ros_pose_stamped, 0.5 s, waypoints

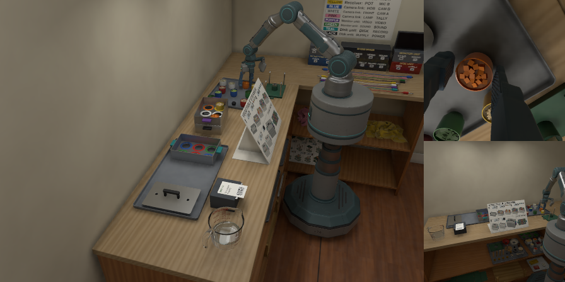R 595 -211 31, 0 0 -100, -86 -50 0, 58. Base. Camera 154 1964 1116, 26 -77 -58, -95 -30 -3
pose: {position: {x: 0.5946, y: -0.2107, z: 0.0313}, orientation: {x: 0.867, y: -0.498, z: -0.001, w: 0.002}}
gripper: {position: 0.0583}
base: {forward: 0.0000, left: 0.0000, turn_left: 0.000}

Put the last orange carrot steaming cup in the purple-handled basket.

pose: {position: {x: 0.5951, y: -0.2106, z: 0.0318}, orientation: {x: 0.867, y: -0.498, z: -0.002, w: 0.002}}
gripper: {position: 0.0413}
